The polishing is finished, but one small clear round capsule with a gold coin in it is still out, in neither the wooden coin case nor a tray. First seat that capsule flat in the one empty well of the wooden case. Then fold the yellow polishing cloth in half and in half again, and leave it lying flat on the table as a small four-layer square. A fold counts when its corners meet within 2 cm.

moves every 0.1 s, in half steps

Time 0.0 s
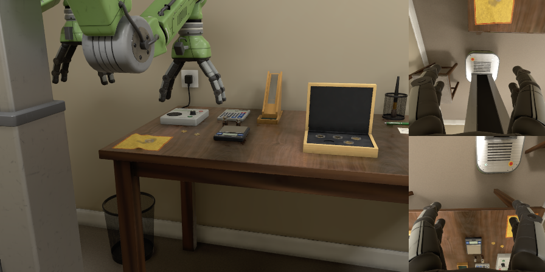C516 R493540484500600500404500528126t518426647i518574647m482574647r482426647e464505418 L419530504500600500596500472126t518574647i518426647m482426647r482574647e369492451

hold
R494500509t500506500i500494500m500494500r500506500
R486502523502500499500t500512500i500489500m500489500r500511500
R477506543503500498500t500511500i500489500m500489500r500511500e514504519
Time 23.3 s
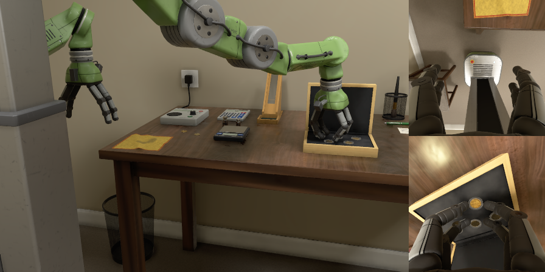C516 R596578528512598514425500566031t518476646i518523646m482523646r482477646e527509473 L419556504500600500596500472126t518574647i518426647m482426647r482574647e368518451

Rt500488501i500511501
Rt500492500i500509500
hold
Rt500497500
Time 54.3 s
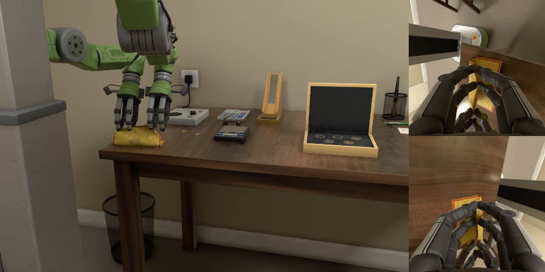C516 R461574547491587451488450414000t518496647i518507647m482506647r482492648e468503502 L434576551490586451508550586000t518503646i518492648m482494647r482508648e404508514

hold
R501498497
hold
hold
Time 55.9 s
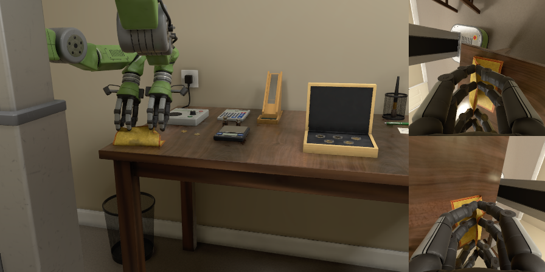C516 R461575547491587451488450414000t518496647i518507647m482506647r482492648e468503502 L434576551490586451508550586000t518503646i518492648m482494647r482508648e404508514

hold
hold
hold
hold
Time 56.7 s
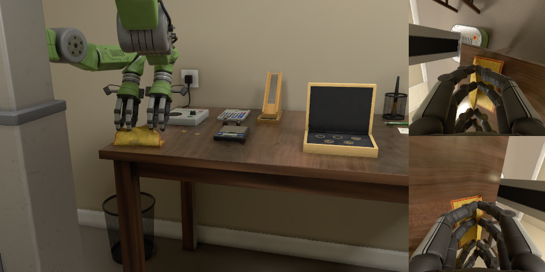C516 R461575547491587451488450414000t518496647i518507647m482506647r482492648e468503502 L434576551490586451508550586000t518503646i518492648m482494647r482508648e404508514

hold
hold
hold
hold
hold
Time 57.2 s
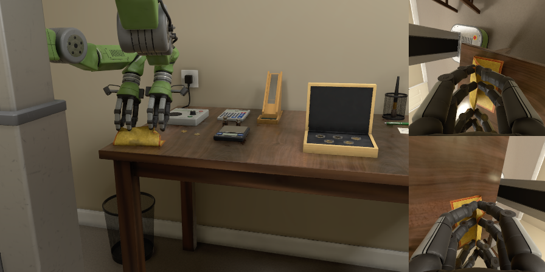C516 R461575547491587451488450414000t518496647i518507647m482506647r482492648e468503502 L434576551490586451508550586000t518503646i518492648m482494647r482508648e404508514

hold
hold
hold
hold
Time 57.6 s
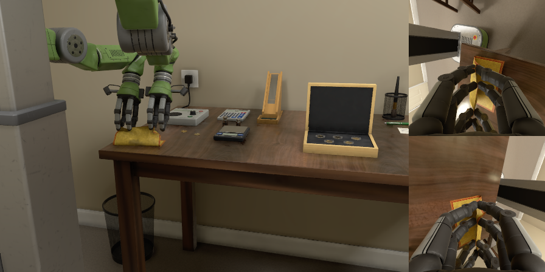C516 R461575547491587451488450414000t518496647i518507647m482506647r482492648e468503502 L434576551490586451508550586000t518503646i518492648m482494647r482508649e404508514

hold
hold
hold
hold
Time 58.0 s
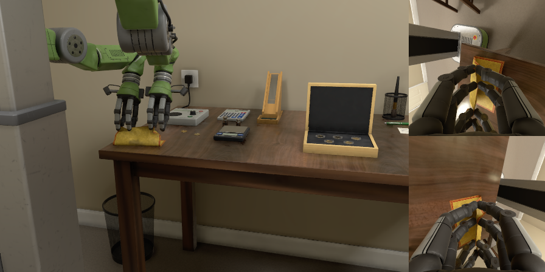C516 R461575547491587451488450414000t518496647i518507647m482506647r482492648e468503502 L434576551490587451508550586000t518503646i518492648m482494647r482508649e404508514

hold
hold
hold
hold
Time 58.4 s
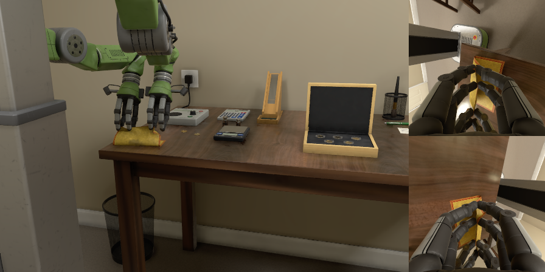C516 R461574547491587451488450414000t518496647i518507647m482506647r482492648e468503502 L434576551490587451508550586000t518503646i518492648m482494647r482508649e404508514

hold
hold
hold
hold
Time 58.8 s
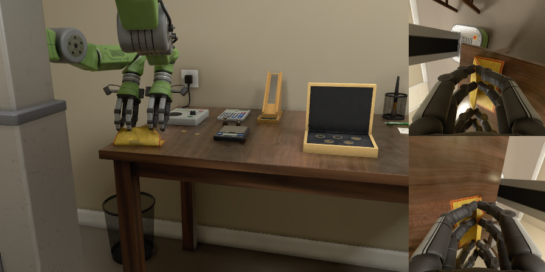C516 R461575547491587451488450414000t518496647i518507647m482506647r482492648e468503502 L434576551490587451508550586000t518503646i518492648m482494647r482509649e404508514

hold
hold
hold
hold
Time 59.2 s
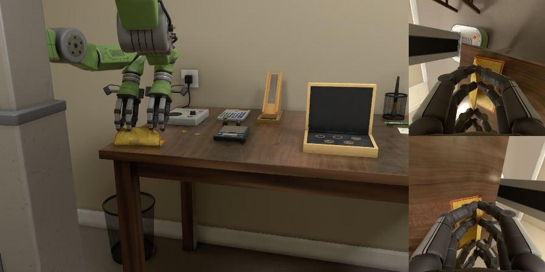C516 R461575547491587451488450414000t518496647i518507647m482506647r482492648e468503502 L434576551490586451508550586000t518503646i518493648m482494647r482509649e404508514

hold
hold
hold
hold
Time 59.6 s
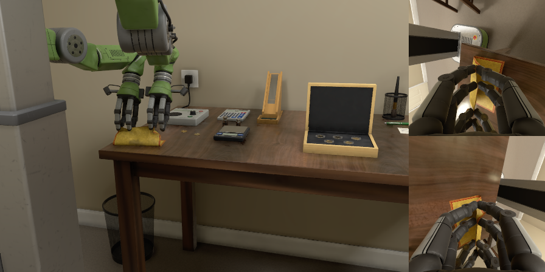C516 R461575547491587451488450414000t518496647i518507647m482506647r482492648e468503502 L434576551490586451508550586000t518504647i518493648m482494647r482509649e404508514

hold
hold
hold
hold
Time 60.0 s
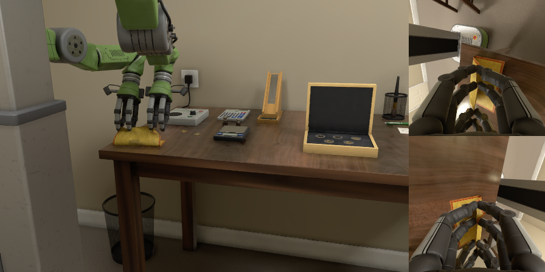C516 R461575547491587451488450414000t518496647i518507647m482506647r482492648e468503502 L434576551490586451508550586000t518503647i518493648m482494647r482509649e404508514

hold
hold
hold
hold
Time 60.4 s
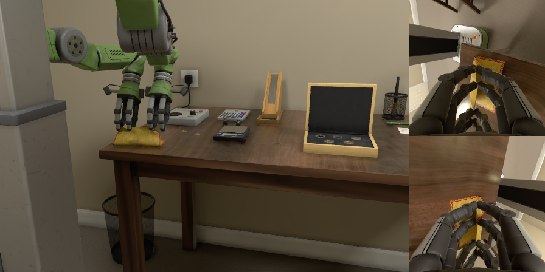C516 R461575547491587451488450414000t518496647i518507647m482506647r482492648e468503502 L434576551490586451508550586000t518503647i518493648m482495647r482509649e404508514

hold
hold
hold
hold
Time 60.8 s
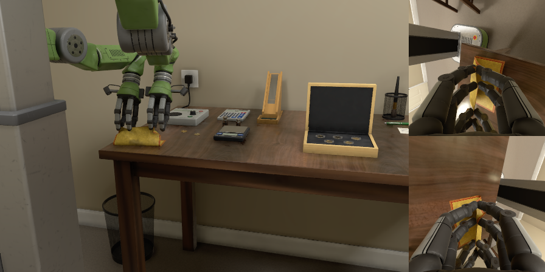C516 R461575547491587451488450414000t518496647i518507647m482506647r482492648e468503502 L434576551490587451508550586000t518503647i518493648m482495647r482509649e404508514

hold
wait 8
Rt500511494i500484492m500484492r500517491 Lt500490495i500518491m500516492r500480490
Rt500498498i500497497m500498497r500504496 Lt500501498i500506495m500504496r500492494
Rt500483500i500514499m500514499r500487499 Lt500513499i500492498m500490499r500507497
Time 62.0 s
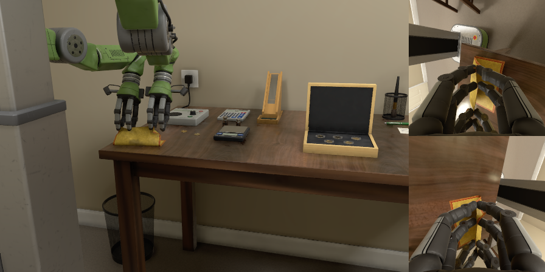C516 R461575547491587451488450414000t518494646i518506646m482507646r482492647e468503502 L434576551490587451508550586000t518505646i518493647m482494646r482509648e404508514

Rt500482500i500522500m500521500r500480500 Lt500518500i500485499m500484500r500513498
Rt500481501m500522501r500478501 Lt500518501i500483501m500482502r500515500
Rt500489500m500513501r500487500 Lt500509501i500489501m500489501r500510501
Rm500505500r500495500 Lt500502500i500496500m500496500
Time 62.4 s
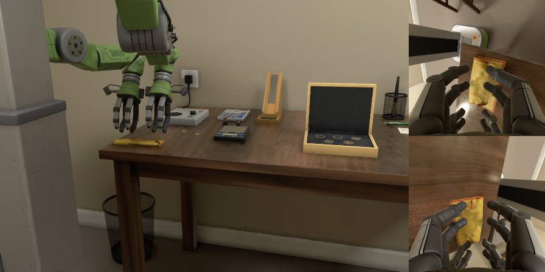C516 R461575547491587451488450414038t518473647i518527647m482528647r482472647e468503502 L434576551490587451508550586029t518523647i518478647m482478647r482522647e404508514

hold
hold
Rr500501500
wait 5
R501498494
hold
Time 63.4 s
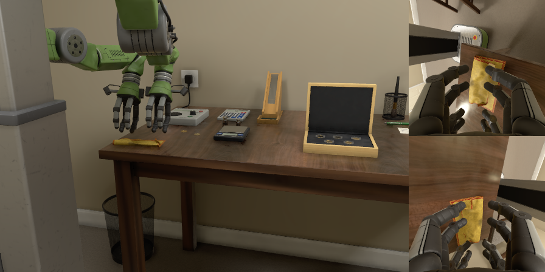C516 R461575547491587451488450414040t518472647i518528647m482528647r482472647e468503502 L434576551490587451508550586028t518522646i518478646m482478646r482522647e404508514

hold
hold
R495500496511500498500t500495500i500505500m500505500r500495500 L501500497512502497500t500506500i500494500m500494500r500506500
R492502495524502497500t500490500i500510500m500510500r500490500 L501502497522502493500t500511500i500489500m500489500r500511500
R489504490528502496500 L499502494526502493500t500515500i500485500m500485500r500515500e480530453
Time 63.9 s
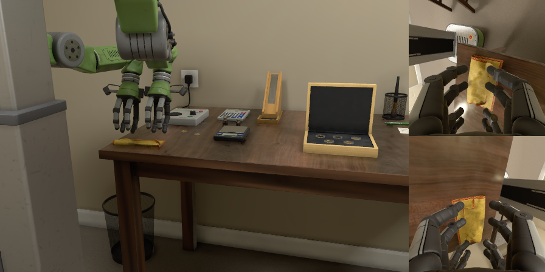C516 R461575547491591459487458410048t518468647i518532647m482532647r482468647e468508495 L434576551492590458510543590038t518527646i518473646m482473646r482527647e402512509

R489504490528502496500e495556439 L500500496528502492500
R491506494530502495500 L499502498528504492500
R492508495530502495500 L499506498528504492500
R491506496529502498500 L500504500529502494500
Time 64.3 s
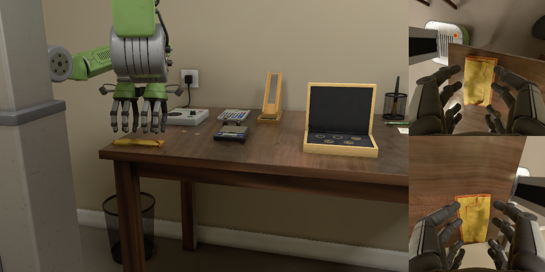C516 R459576546494598481485480403059t518462647i518538647m482538647r482462647e466520481 L434577551497598479514522597059t518538646i518463646m482463646r482537647e398520498

R490508495529502498500 L501504497529502494500
R490508495530502495500 L501504497528504492500
R492510495526502496500 L499506498526504493500
R494514499518502498500 L499512498518502496500
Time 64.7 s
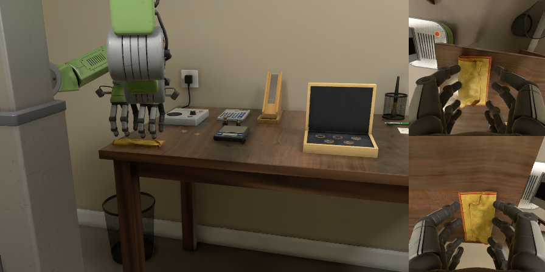C516 R457578546496600500483499401059t518462647i518538647m482538647r482462647e466529469 L434578552501600497517502599060t518538646i518462646m482462646r482538647e393528487

R497518502509500499500 L500516500510500496500
R500520504 L501520502
R504518510 L499520503502500499500
R502514511 L499518503
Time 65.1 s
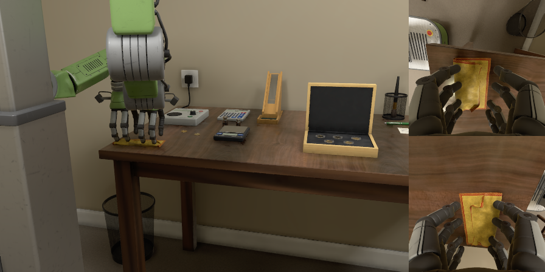C516 R457583548497600506483505402059t518462647i518538647m482538647r482462647e466532468 L434582553504600504517495598060t518538646i518462646m482462646r482538647e392531485

R502510511 L501516502
R501504506
hold
hold
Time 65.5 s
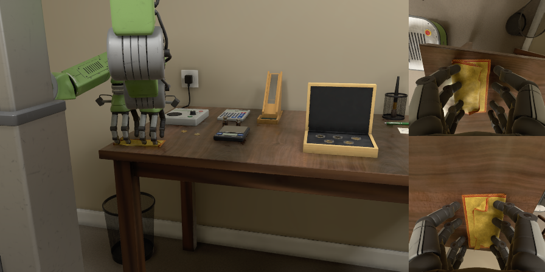C516 R457584549497600506483505402059t518462647i518538647m482538647r482462647e466532469 L434585553504600505517495598060t518538646i518462646m482462646r482538647e392532485

L499500498
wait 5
R500500500
hold
hold
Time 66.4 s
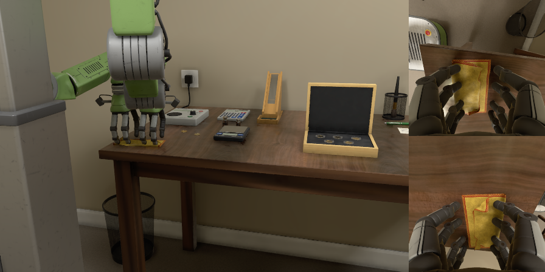C516 R457585550497600506483505402060t518462647i518538647m482538647r482462647e466532470 L434585553504600505517495598060t518538646i518462646m482462646r482538647e392532485

Li500499501
hold
R497496502
R494492506
R493492511
R496496517 Li500499500
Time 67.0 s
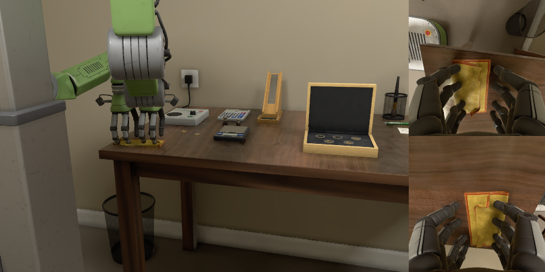C516 R456584551497600506483505402060t518462647i518538647m482538647r482462647e465531471 L434585553504600504517495598060t518538646i518462647m482462646r482538647e392532485

R503498520
R512498519
R515498517
R515498517
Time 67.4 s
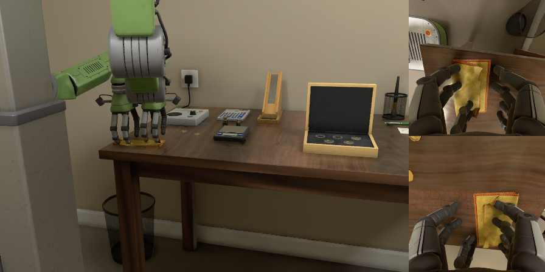C516 R458584556497600506483505402060t518462647i518538647m482538647r482462647e466529475 L434585553504600504517495598060t518538646i518462647m482462646r482538647e392532485

R515500517
R513500518
R511502517
R510504515
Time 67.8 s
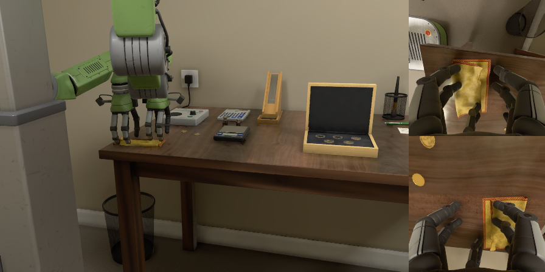C516 R461584559497600506483505402060t518462647i518538647m482538647r482462647e467527479 L434585553504600504517495598060t518538646i518462647m482462646r482538647e392532485

R508504509 L501498502
L504494510
L508492516
L510494520
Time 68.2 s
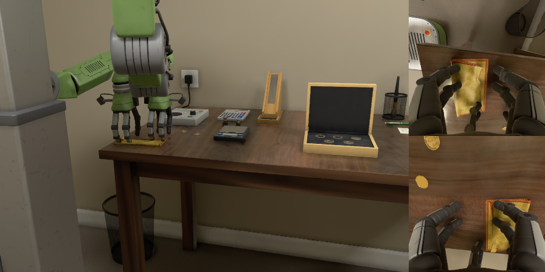C516 R462585561497600506483505402060t518462647i518538647m482538647r482462647e467527481 L435584555504600504517495598060t518538646i518462647m482462646r482538647e393531487

L509496522
L508498524
R499498498 L508498524
L505500523
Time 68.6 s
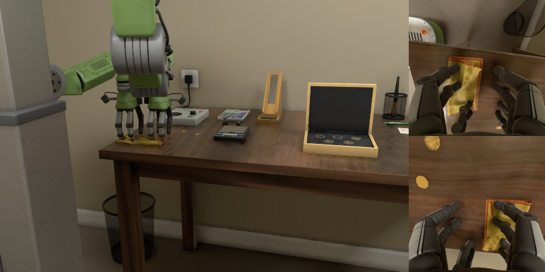C516 R462585561497600506483505402060t518462647i518538647m482538647r482462647e467527480 L437584561504600504517495598060t518538646i518462647m482462646r482538647e395529492

L504500521
L503502520
L501504513
hold
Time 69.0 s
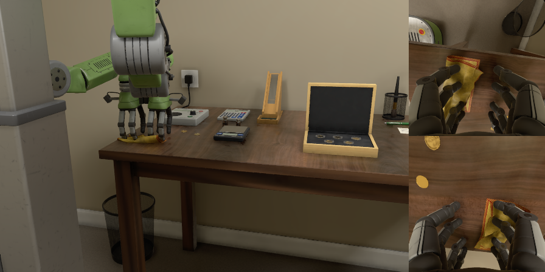C516 R462585561497600506483505402060t518462647i518538647m482538647r482462647e467527480 L438585565504600504517495598061t518538646i518461647m482462646r482538647e397528496

Li500501500
L501500497
hold
hold
L497498492i500501500
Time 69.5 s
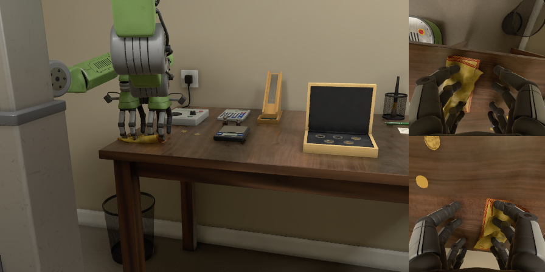C516 R462585561497600506483505402060t518462647i518538647m482538647r482462647e467527480 L438585565504600504517495598060t518538646i518462647m482462646r482538647e397528496

L495496484
L494496480
L494496480
L494498480
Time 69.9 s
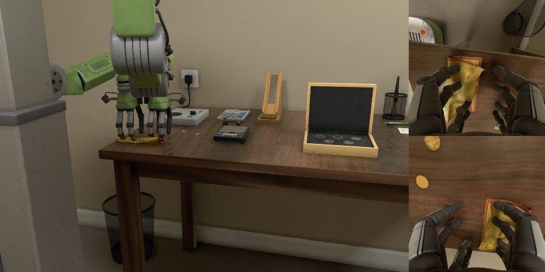C516 R462585561497600506483505402060t518462647i518538647m482538647r482462647e467527480 L437584561504600505517495598060t518538646i518462647m482462646r482538647e395529492

L494500483
L496498490
hold
hold
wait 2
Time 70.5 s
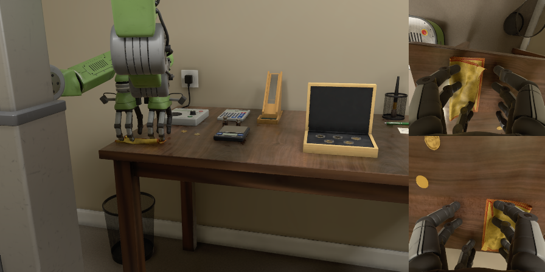C516 R462585561497600506483505402060t518462647i518538647m482538647r482462647e467527480 L436584560504600505517495598060t518538646i518462647m482462646r482538647e394530491

L496500490
L495498484
L494498480
L494498480
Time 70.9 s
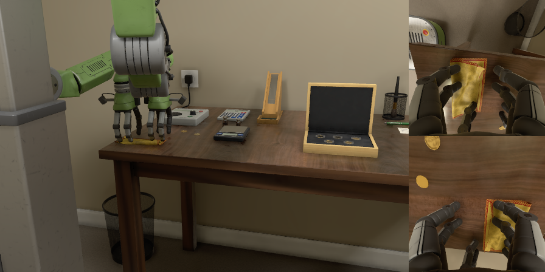C516 R462585561497600506483505402060t518462647i518538647m482538647r482462647e467527480 L435584557504600505517495598060t518538646i518462647m482462646r482538647e393531488

L496500482
L495498484
L496498490
L500498496
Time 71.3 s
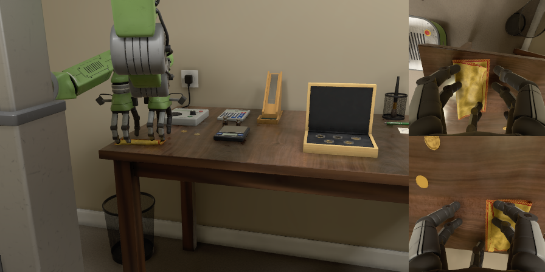C516 R462585561497600506483505402060t518462647i518538647m482538647r482462647e467527480 L434584554504600505517495598060t518538646i518462647m482462646r482538647e392532486

hold
hold
hold
L502486503
L505474508
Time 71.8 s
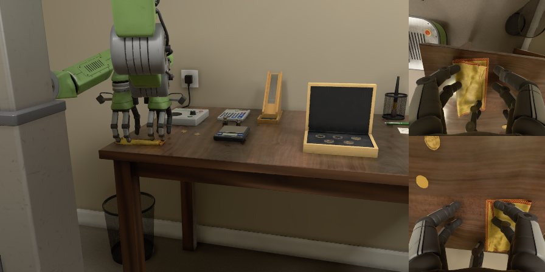C516 R462585561497600506483505402060t518462647i518538647m482538647r482462647e467527480 L435582555504600505517495598060t518538646i518462647m482462646r482538647e392531486

L512476523
L518486536
L516496540
L510506534
